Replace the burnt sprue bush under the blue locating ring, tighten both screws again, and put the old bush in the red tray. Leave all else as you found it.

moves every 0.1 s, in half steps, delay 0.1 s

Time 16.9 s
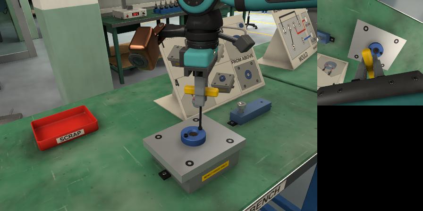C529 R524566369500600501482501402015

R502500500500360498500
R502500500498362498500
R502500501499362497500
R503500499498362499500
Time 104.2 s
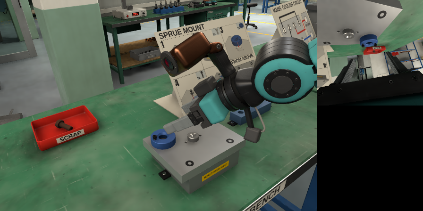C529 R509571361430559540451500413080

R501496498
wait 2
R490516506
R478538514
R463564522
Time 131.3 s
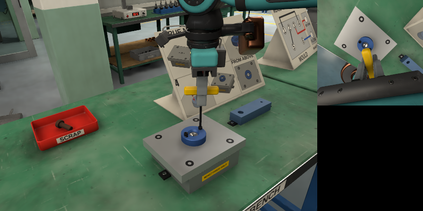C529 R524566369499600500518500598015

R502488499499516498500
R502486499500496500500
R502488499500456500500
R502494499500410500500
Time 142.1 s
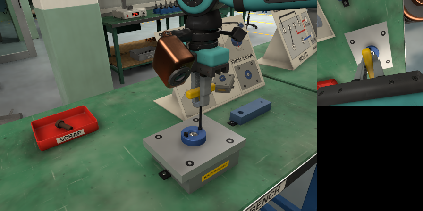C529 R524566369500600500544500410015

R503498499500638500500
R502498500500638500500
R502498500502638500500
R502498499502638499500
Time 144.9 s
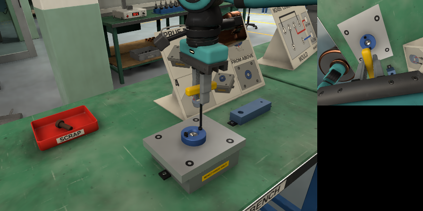C529 R524565370500600500441500581015

R501496498502362501500
R501496499501362501500
R502498499501362502500
R502498499500362500500
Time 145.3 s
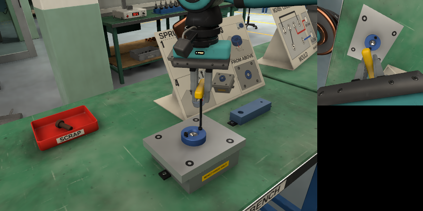C529 R524565369500600500401500512015

R502498500500364500500
R502498500500364500500
R502498499499362502500
R501496498497362501500
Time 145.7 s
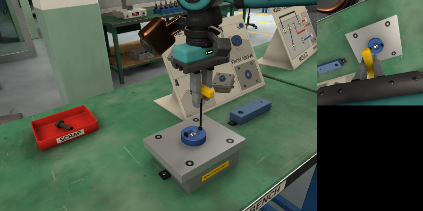C529 R524565370501600501417501445015

R501496498497362500500
R502498499499362498500
R502498499500362500500
R502498499500362500500
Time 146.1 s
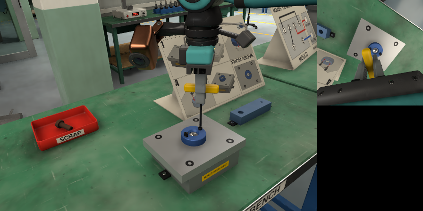C529 R524565369500600500484500401015

R502496500498364500500
R502498498498364500500
R503498499498362499500
R503498499500362500500
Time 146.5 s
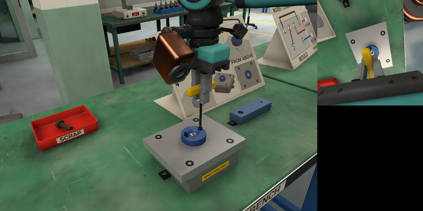C529 R524565369500600500568500427015

R501496499500362500500
R502496499502362499500
R502498499501370497500
R502502500502408498500
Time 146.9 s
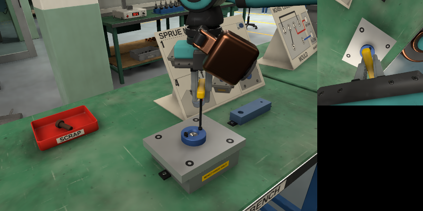C529 R524565369499600500599501490015

R502504500500452498500
R502506498
R502506498
R502504498
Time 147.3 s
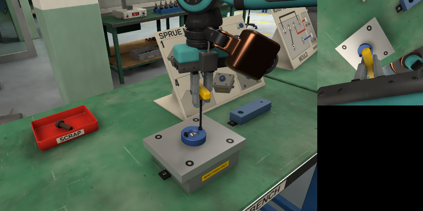C529 R524566369500600500598500520015

hold
hold
R502498498500500500500
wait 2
R502498500500544500500
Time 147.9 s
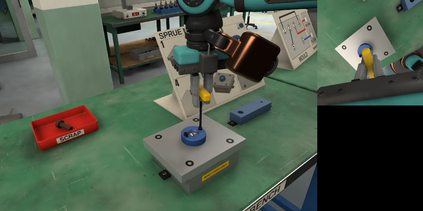C529 R524566369500600500598500520015

R502498500500586500500
R502498500500620500500
R502498500500628500500
R502498500500630500500
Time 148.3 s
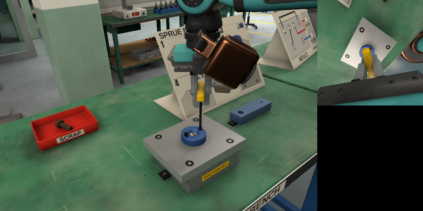C529 R524566369500600500596500472015

R502498499500630500500
R503498501501632502500
R503498500501632501500
R503498500502632501500
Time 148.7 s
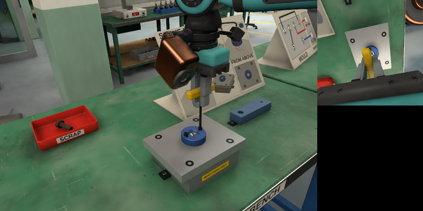C529 R524566369500600500549500413015

R503498499500630500500
R502498500500630500500
R502498500500630500500
R502498500502630500500
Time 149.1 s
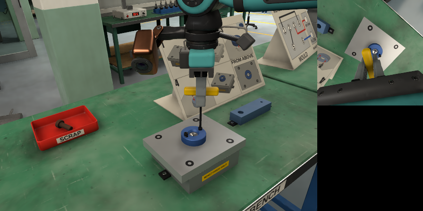C529 R524566370500600499465499406015

R504498499502630499500
R503498498502630499500
R503498500501630499500
R503498500501630498500
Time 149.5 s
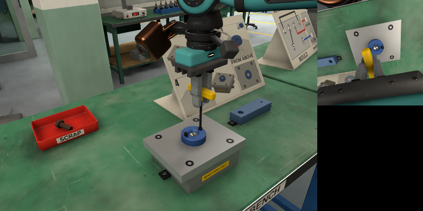C529 R524566369499600500414499449015

R503498499501632498500
R502498499500632498500
R502498498500630498500
R502498500500628498500
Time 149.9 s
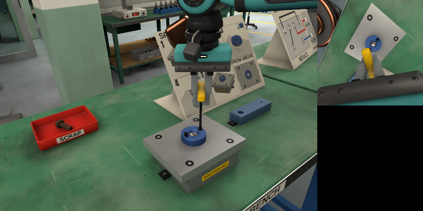C529 R524566370499600500403499524015

R504498499501626497500
R503498498501610497500
R503498500502592499500
R503498500500576497500
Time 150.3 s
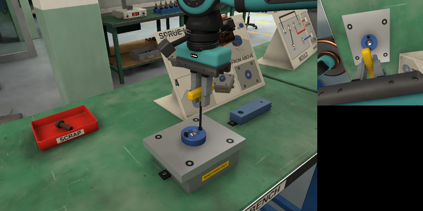C529 R524567369500600500447500585015

R503498499498572499500
R503498499501570498500
R503498499500572500500
R502498499500572498500
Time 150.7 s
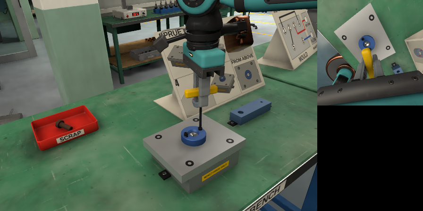C529 R524567369500600500485500599015

R502498498500570500500
R502498500500556498500
R502498500500542500500
R502498500500532500500
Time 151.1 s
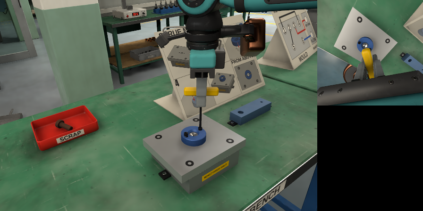C529 R524567369500600500519500598015

R504498499500528500500
R502498500500526500500
R502498499500526500500
hold
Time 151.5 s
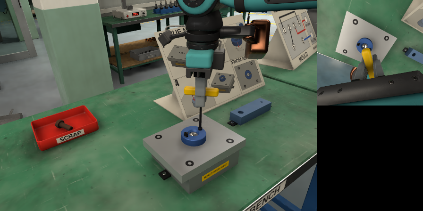C529 R524567369500600500533500595015

hold
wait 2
R502494499500494500500
R502492499500486500500
R502488499500486500500
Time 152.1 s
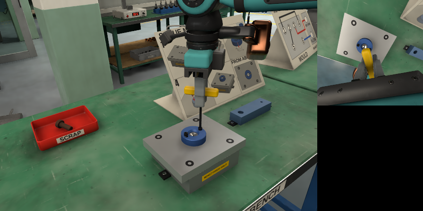C529 R524567369500600500534500594015

R504484499500484500500
R504486499500456500500
R502492499500420500500
R500498500500392500500
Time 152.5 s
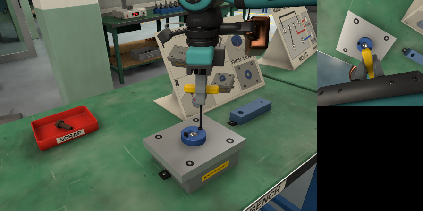C529 R525565369500600500517500599015

R502498500500382502500
R502498498502378502500
R502498499502384501500
R503500499502418501500
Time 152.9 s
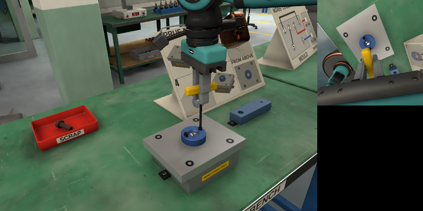C529 R524565369500600500450500587015

R500504500
R503506500
R501508499
hold
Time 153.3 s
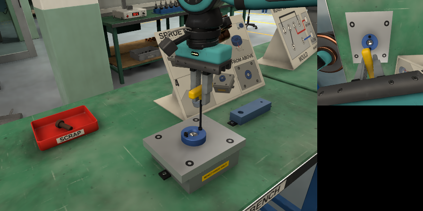C529 R524566370500600500429500570015

R503502500500500500500
hold
hold
hold
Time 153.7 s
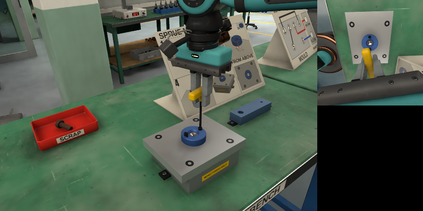C529 R524567370499600500429500570015

R501498499501506499500
R501498499501516499500
R501498499500534500500
R503498500500548500500
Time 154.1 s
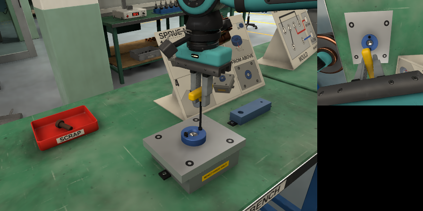C529 R524567369500600500431500572015

R503498500500558500500
R503498500500562500500
R503498499500554500500
R503498499500492500500
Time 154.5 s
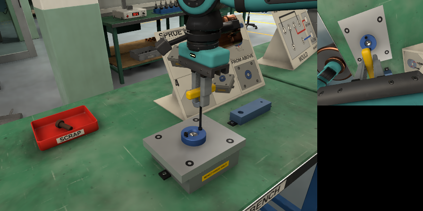C529 R524567369500600500454500589015

hold
hold
hold
hold
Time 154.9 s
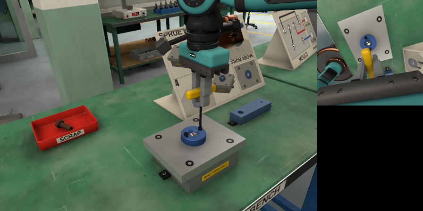C529 R524567369500600500452500588015

R501494498501492498500
R500492500501486498500
R500488500501486498500
R501488498500490500500
